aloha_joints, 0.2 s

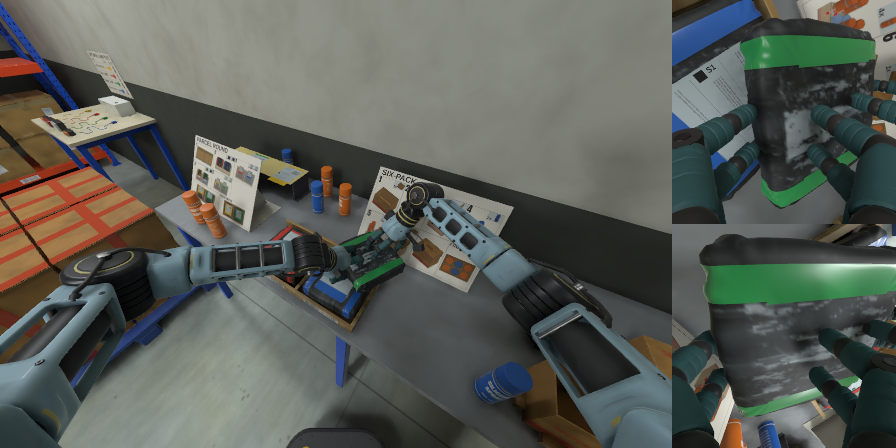R joints 58 26 -53 63 -104 85 85, 578 -133 991, -2 39 -92, -52 78 34, 75, tips 19 -56 130, 19 35 131, -19 30 131, -19 -56 130. L joints 71 27 -95 97 -132 46 20, 524 -36 984, 43 -44 -79, 30 -75 59, 41, tips 19 29 131, 19 -29 131, -19 -29 131, -19 29 130. Torso joints 825. Base. Head 0 44. Camera 137 1 1529, 72 0 -70, 0 -100 0
[1.239, 0.472, -1.662, 1.694, -2.304, 0.805, 0.353, 0.37, 0.019, 0.029, 0.131, 0.019, -0.029, 0.131, -0.019, -0.029, 0.131, -0.019, 0.029, 0.130, 1.006, 0.447, -0.923, 1.098, -1.821, 1.476, 1.476, 0.67, 0.019, -0.056, 0.130, 0.019, 0.035, 0.131, -0.019, 0.030, 0.131, -0.019, -0.056, 0.130, 0.825, 0.000, 0.000, 0.000, 0.001, 0.767]

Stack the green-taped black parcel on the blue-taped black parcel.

[1.236, 0.460, -1.656, 1.681, -2.309, 0.786, 0.351, 0.24, 0.019, 0.030, 0.131, 0.019, -0.014, 0.128, -0.019, -0.010, 0.126, -0.019, 0.028, 0.130, 1.000, 0.439, -0.922, 1.102, -1.812, 1.473, 1.477, 0.53, 0.019, -0.042, 0.132, 0.019, 0.035, 0.131, -0.019, 0.036, 0.132, -0.019, -0.038, 0.132, 0.825, -0.008, -0.046, 0.121, 0.000, 0.767]
